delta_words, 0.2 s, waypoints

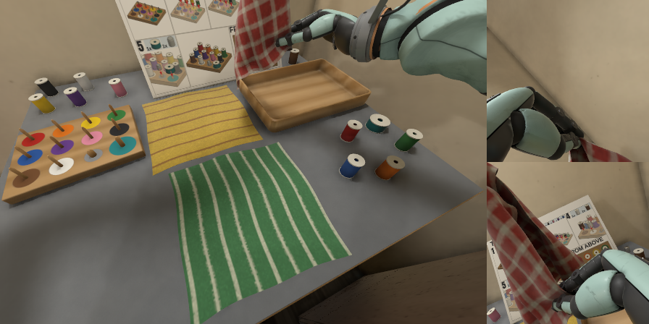R 67 130 361, -94 34 9, 9 0 100, 0, tips 13 35 105, 19 42 106, 3 42 105. L 28 -46 389, 51 64 58, -42 77 -48, 0, tips 11 -35 104, 18 -40 105, 3 -38 105. Base. Head 0 28. Camera 316, 0 80 60, 100 0 0

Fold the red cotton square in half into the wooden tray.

R right 2 away 1 tipaway 0t506539474i495471482m501487492 L right 1 tipaway 0t507465477i497523485m502512492 B500500500
